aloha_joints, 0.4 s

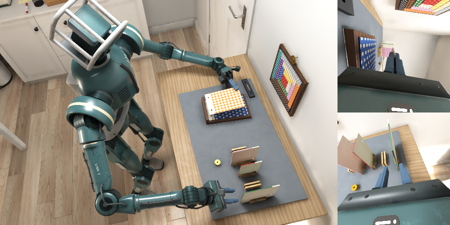R joints 36 55 -41 86 70 -34 -9, 618 -326 110, 75 33 -57, 40 -91 0, 30. L joints 25 35 -25 63 142 -55 -21, 585 226 108, 55 -83 4, -13 -3 99, 3. Torso joints 462. Base. Camera 561 -698 1237, -21 53 -82, 97 21 -11
[0.444, 0.613, -0.430, 1.104, 2.472, -0.963, -0.375, 0.03, 0.626, 0.956, -0.717, 1.501, 1.218, -0.593, -0.159, 0.27, 0.462, 0.000, 0.000, 0.000]

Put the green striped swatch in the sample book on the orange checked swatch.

[0.445, 0.613, -0.430, 1.105, 2.472, -0.964, -0.374, 0.00, 0.637, 0.931, -0.722, 1.451, 1.231, -0.580, -0.198, 0.27, 0.462, 0.000, 0.000, 0.000]
